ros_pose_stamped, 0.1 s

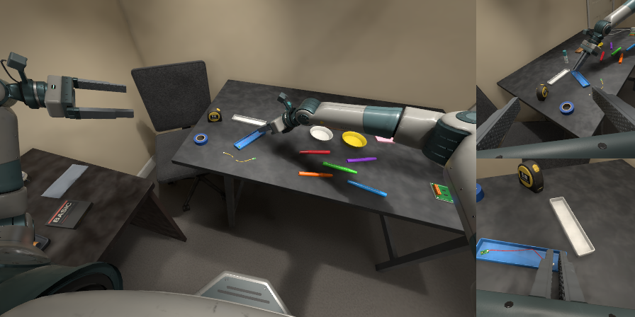R 771 21 36, 43 56 -71, 80 -61 0, 10. L 554 447 264, 61 -70 -37, -78 -63 -9, 128. Camera 132 16 561, 64 12 -76, 18 -98 0
right_pose: {position: {x: 0.7712, y: 0.0209, z: 0.0363}, orientation: {x: -0.828, y: -0.411, z: -0.343, w: 0.170}}
right_gripper: {position: 0.0101}
left_pose: {position: {x: 0.5544, y: 0.4470, z: 0.2639}, orientation: {x: 0.735, y: -0.379, z: 0.522, w: 0.209}}
left_gripper: {position: 0.1280}

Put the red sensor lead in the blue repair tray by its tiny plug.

right_pose: {position: {x: 0.7656, y: 0.0143, z: 0.0772}, orientation: {x: -0.827, y: -0.411, z: -0.343, w: 0.170}}
left_pose: {position: {x: 0.5541, y: 0.4470, z: 0.2640}, orientation: {x: 0.735, y: -0.380, z: 0.522, w: 0.208}}
